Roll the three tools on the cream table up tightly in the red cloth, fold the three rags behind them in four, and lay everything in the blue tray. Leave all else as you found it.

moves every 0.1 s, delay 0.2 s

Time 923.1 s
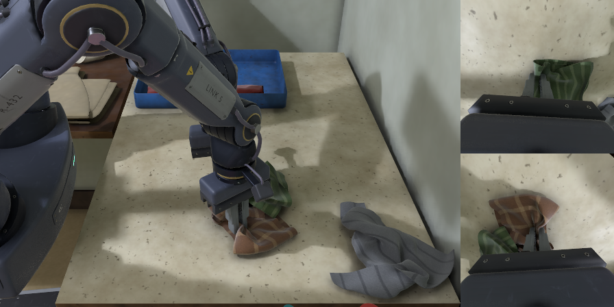C536 R504652399505600503417506445006e467535358 L499652429511599492599490505011e460545485

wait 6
R498502499 L499501500
R498501499 L499500500
R498498500 L499497501
R499495500 L499495501
R499492500 L499493501500499501496
R499491500 L499491500499499501504
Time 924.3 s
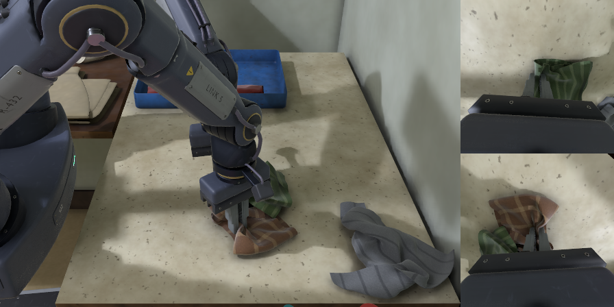C536 R504652399504600503417505445006e467535357 L499651429510599492599490505010e460544485

R499490499499500501500 L499489500
R499490500 L499490500
R499491500 L500491500500500500504
R499492500 L500492500500500500504
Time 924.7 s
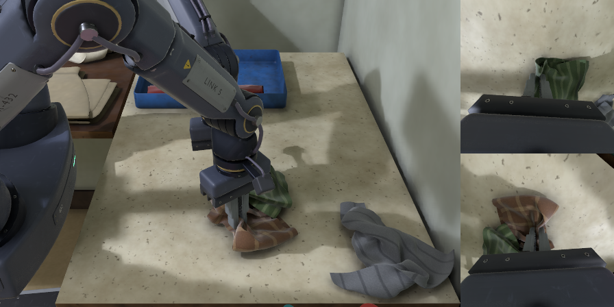C536 R504648399503600502417504445006e465533356 L499648429510599492599491506005e458543486

R499494500 L500494500
R499496500
L499498500
L499499500500500500504
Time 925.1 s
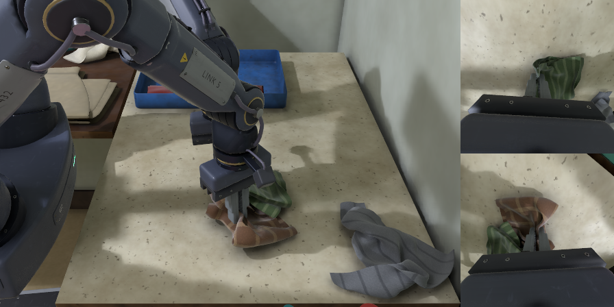C536 R504646399503600502417504445006e464532356 L499645429509599492599491506004e458542487

hold
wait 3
R500498500 L499498500
R500496500501501500500 L499496500
R501493500501502499500 L500493500501499500500
